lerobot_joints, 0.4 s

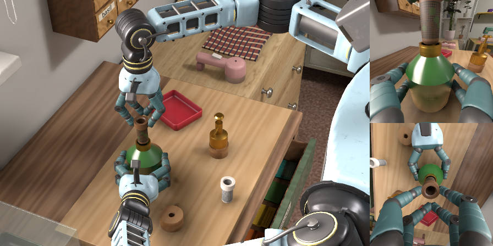R joints 94 25 -92 74 -87 90 -148, 557 -117 195, 0 0 -100, 96 29 0, 24, tips 19 -21 130, 19 19 131, -19 4 130, -19 -5 130. L joints 64 22 -105 71 -140 -25 -62, 546 -94 74, 34 -93 -15, -94 -34 0, 76, tips 19 44 131, 19 -48 131, -19 -47 131, -19 45 131. Torso joints 765. Camera 22 765 1073, 33 -67 -66, -91 -42 -2
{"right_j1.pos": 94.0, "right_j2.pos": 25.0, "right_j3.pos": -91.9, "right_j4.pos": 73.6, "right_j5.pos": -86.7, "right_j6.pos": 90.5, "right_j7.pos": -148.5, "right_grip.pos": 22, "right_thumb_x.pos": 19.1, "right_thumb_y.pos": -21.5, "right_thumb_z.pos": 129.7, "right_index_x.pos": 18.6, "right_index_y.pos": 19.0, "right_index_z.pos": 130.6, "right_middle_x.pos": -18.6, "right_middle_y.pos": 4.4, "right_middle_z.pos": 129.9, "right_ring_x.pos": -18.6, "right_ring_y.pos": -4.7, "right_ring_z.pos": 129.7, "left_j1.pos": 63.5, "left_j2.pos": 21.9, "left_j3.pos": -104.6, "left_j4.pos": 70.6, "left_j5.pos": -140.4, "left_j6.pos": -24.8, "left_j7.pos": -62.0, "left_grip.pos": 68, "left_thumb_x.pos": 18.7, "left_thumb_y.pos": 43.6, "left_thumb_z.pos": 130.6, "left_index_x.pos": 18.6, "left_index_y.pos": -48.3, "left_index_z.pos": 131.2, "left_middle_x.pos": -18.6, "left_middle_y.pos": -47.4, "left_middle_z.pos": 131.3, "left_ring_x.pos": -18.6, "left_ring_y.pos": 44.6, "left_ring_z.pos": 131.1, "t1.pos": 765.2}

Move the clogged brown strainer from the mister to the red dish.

{"right_j1.pos": 97.4, "right_j2.pos": 29.9, "right_j3.pos": -90.0, "right_j4.pos": 74.0, "right_j5.pos": -84.9, "right_j6.pos": 94.8, "right_j7.pos": -149.0, "right_grip.pos": 9, "right_thumb_x.pos": 18.3, "right_thumb_y.pos": 8.8, "right_thumb_z.pos": 113.9, "right_index_x.pos": 18.6, "right_index_y.pos": -25.7, "right_index_z.pos": 99.0, "right_middle_x.pos": -18.6, "right_middle_y.pos": -33.9, "right_middle_z.pos": 94.1, "right_ring_x.pos": -18.6, "right_ring_y.pos": 33.6, "right_ring_z.pos": 95.2, "left_j1.pos": 63.5, "left_j2.pos": 21.7, "left_j3.pos": -104.7, "left_j4.pos": 70.3, "left_j5.pos": -140.4, "left_j6.pos": -24.8, "left_j7.pos": -61.9, "left_grip.pos": 55, "left_thumb_x.pos": 18.6, "left_thumb_y.pos": 7.7, "left_thumb_z.pos": 123.5, "left_index_x.pos": 18.6, "left_index_y.pos": 7.4, "left_index_z.pos": 114.9, "left_middle_x.pos": -18.6, "left_middle_y.pos": 6.6, "left_middle_z.pos": 115.4, "left_ring_x.pos": -18.6, "left_ring_y.pos": -7.3, "left_ring_z.pos": 115.0, "t1.pos": 765.2}
